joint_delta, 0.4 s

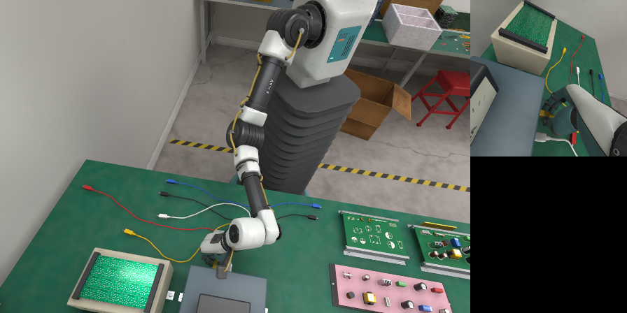R joints 20 31 65 6 -96 130, 399 -557 72, 27 5 -96, -74 -63 -24, 7, tips 14 38 123, 23 60 126, 5 61 126, -10 42 57, -22 41 51. Torso joints 417. Base. Camera 588 -650 870, -53 32 -78, 42 90 8

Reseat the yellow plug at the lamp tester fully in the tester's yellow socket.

R500500501500501500524t501486501i500509500m501509500r500497509l501497508
